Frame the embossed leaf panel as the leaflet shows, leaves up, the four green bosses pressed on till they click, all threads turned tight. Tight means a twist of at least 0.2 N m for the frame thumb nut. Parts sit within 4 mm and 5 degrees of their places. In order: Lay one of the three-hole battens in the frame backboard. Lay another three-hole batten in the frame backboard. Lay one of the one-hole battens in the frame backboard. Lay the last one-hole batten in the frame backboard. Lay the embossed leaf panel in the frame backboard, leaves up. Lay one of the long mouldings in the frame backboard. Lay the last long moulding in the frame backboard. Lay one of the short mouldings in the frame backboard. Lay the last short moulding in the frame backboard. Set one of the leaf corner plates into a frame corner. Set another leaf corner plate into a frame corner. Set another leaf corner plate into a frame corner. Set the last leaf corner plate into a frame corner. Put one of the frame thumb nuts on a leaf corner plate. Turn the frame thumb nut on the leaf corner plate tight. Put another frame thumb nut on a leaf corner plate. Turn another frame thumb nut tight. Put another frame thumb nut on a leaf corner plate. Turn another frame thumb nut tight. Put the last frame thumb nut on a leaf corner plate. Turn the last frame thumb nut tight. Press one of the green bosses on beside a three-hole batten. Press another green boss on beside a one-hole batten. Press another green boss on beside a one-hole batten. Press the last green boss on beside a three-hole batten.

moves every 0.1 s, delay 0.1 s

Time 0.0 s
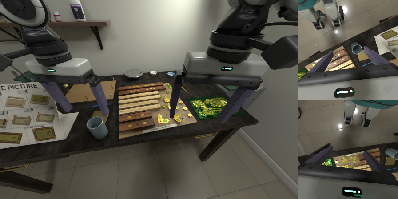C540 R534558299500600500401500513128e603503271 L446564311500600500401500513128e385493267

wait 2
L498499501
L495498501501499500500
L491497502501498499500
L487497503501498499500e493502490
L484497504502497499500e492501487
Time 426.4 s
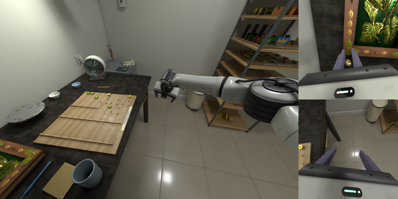C540 R526611385507585552593514466096e569536294 L292618226500600500598500482025e365545210

L500501500500551500500
L500501500500551500500
L500500500500551500500
L500500500500551500500
L500500500500551500500
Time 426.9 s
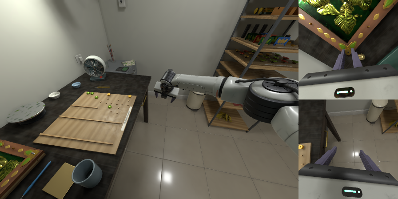C540 R526611385507585552593514466096e569536294 L292618226500600500540500408025e365545210

L500500500500551500500
L500500501500551500500
L500500501500551500500
L500500501500552500500
L500500501500552500500
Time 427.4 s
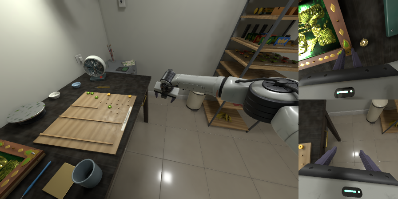C540 R526611385507585552593514466096e569536294 L292618226500600500454500411025e365545211

L500501501500551500500
L500501501500551500500
L500500501500551500500e500495500
L500500501500551500500
L500500501500551501500
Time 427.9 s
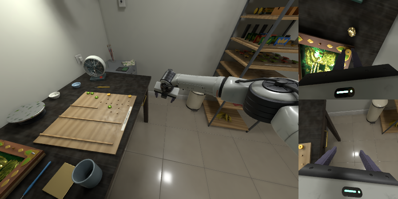C540 R526611385507585552593514466096e569536294 L292618226500600500400500499025e365544211

L500501501500551501500
L500500501500552500500
L500500501500552500500
L500500501500551500500
L500500501500551500500
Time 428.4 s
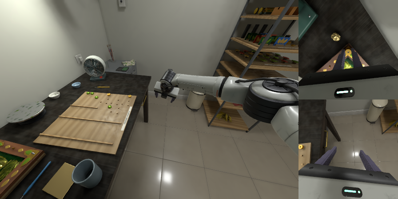C540 R526611385507585552593514466096e569536294 L292618226500600500444500583025e365544211

L500500501500551500500
L500500501500539500500
L500500501500519500500
hold
hold
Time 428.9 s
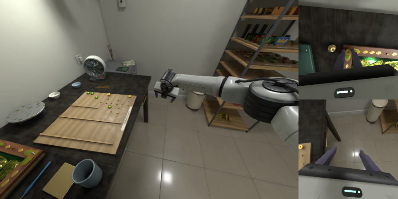C540 R526611385507585552593514466096e569536294 L292618226500600500497500600025e365544211

L500500501500499500510
L500500501500499500507
hold
hold
L500500499500496500500
L500500499500478500500
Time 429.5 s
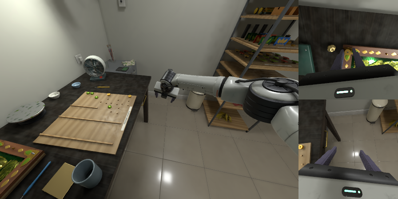C540 R526611385507585552593514466096e569536294 L292618226500600500497500600033e365544211

L500500499500459500500
L500500499500451500500
L500500500500449500500
L501500500500449500500
L501500500500449500500
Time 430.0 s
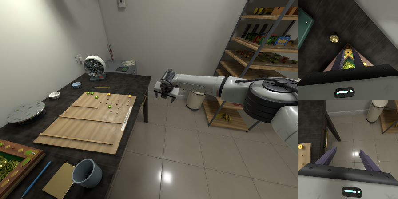C540 R526611385507585552593514466096e569536294 L292618226500600500425500566032e365545210

L500500499500449500500e498497501
L500501500500449499500
L500500500500449500500
L500500500500450500500
L500500500500450500500
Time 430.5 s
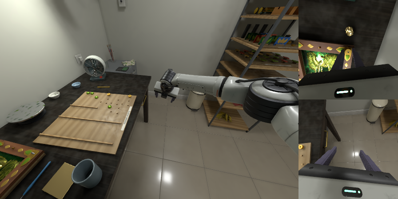C540 R526611385507585552593514466096e569536294 L292618226500600500403500474032e365544211

L500500501500449500500
L500500500500449500500
L500500499500449500500
L500500500500449500500
L500500500500449500500
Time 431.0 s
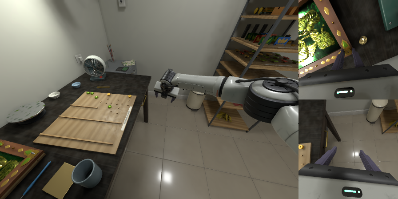C540 R526611385507585552593514466096e569536294 L292618226500600500468500405032e365545211

L500500500500449500500e501498500
L500500500501449500500
L500500501501450500500
L500500500500450500500
L500500500500449500500
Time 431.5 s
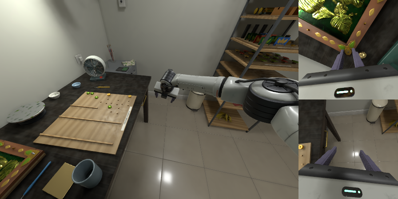C540 R526612385507585552593514466096e569536294 L292619226500600500561500421032e365545211

L501500500500449500500
L501500500500449500500
L500500500500449500500
L500500500500449500500e499497501
L500500500500449500500
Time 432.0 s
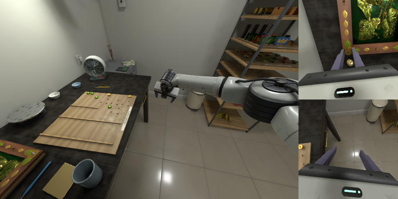C540 R526612385507585552593514466096e569536294 L292619226500600500600500507032e365545211

L500500500500449500500
L500500500500453500468
L499500500500471500500
hold
hold
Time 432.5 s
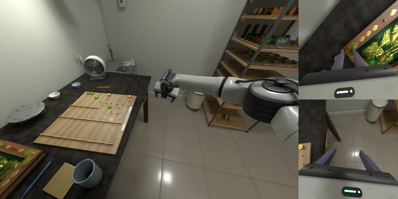C540 R526612385507585552593514466096e569536294 L292619226500600500568500573027e365545212

hold
hold
L500500500500504500500
L500500500500522500500
L500500500500541500500
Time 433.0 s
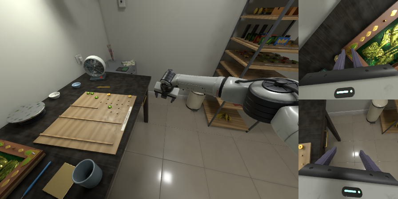C540 R526612385507585552593514466096e569536294 L292619226500600500579500562025e365545212

L500500500500549500500
L500500500500551500500
L500500500500551500500
L500500500500551500500
L500500500500551500500
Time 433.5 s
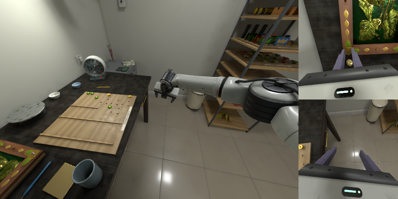C540 R526612385507585552593514466096e569536294 L292619226500600500598500480025e365545211

L500500500500551500500
L500500500500551500500
L500500500500551500500
L500500500500551500500
L500500500500551500500
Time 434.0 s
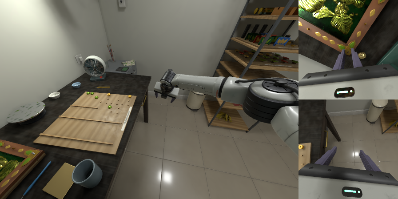C540 R526612385507585552593514466096e569536294 L292619226500600500537500407025e365546210

L500500500500551500500
L500500501500551500500
L500500501500552500500
L500500501500552500500e498496501
L500500501500551500500
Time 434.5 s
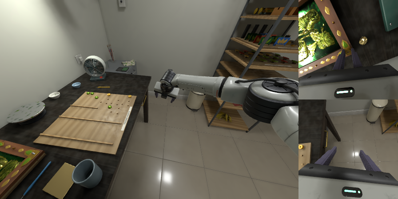C540 R526612385507585552593514466096e569536294 L292619226500600500443500418025e366546210

L500500501500551500500
L500500501500551500500
L500500501500551500500
L500500501500551500500
L500500501500551500500
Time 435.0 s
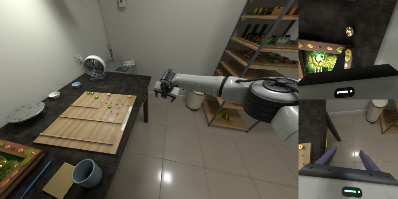C540 R526611385507585552593514466096e569536294 L292618226500600500401500512025e365544211

L500500501500551500500
L500500501500551500500
L500500501500552500500
L500500501500552500500
L500500501500551500500
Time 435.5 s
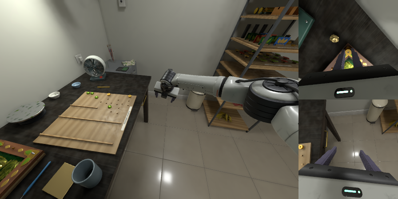C540 R526611385507585552593514466096e569536294 L292619226500600500447500585025e365545211

L500500501500547500500
L501500501500529500500
L501500501500510500500
hold
L500500500500500500500
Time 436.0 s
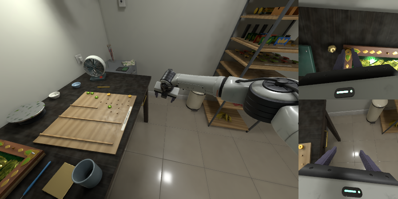C540 R526611385507585552593514466096e569536294 L292619226500600500500500600025e365545211

hold
hold
L501500501500500500510
L501500501500500500507
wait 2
L500500500
